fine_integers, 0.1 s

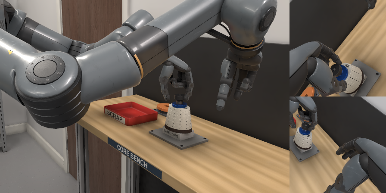R 646 -285 1039, -11 13 -99, 70 72 1, 91, tips 17 -7 123, 28 100 125, 6 101 125, -13 40 67. L 601 -81 995, 1 -1 -100, -100 0 -1, 22, tips 16 -22 123, 26 -77 125, 6 -44 74, -13 -40 66. Base. Camera 289 -868 1210, 26 93 -25, 96 -26 2
64619,-28494,103880,-11210,-27713,-1131,9149,1703,-734,12337,2849,10039,12469,560,10091,12455,-1308,3997,6658,60108,-8104,99542,-22218,22198,-177,2215,1645,-2171,12315,2622,-7654,12544,560,-4417,7404,-1312,-4031,6620,0,0,0

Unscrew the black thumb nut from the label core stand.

64571,-28309,103948,-11218,-27724,-1104,9128,1693,-721,12340,2900,10040,12468,560,10070,12457,-1306,3997,6647,61318,-5279,99440,-22310,22098,-72,1958,1593,-2192,12315,2575,-7041,12467,560,-4430,7426,-1329,-4028,6573,9,0,-13
